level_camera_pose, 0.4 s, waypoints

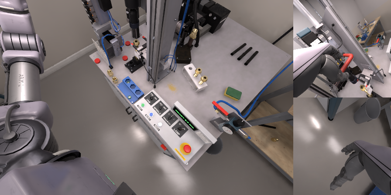R 221 1046 -438, -28 72 -64, 51 68 53, 96, tips 15 -12 123, 26 106 124, 5 106 125, -16 106 122, -40 102 103. L -187 216 525, 39 92 5, -92 39 -5, 40, tips 15 -19 124, 23 -74 125, 5 -75 125, -11 -40 66, -27 -38 59. Base. Head 40 68. Camera 1635, 0 93 37, 100 0 0
R555762141472572436551568553096t500500500i500500500m500500500r500500500l500500500 L453554381539592505408539495040t500500500i500500500m500500500r500500500l500500500 B500500500 E500500

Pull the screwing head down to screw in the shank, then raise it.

R555762140 L457556385540591506410541486040r500499499 E499500
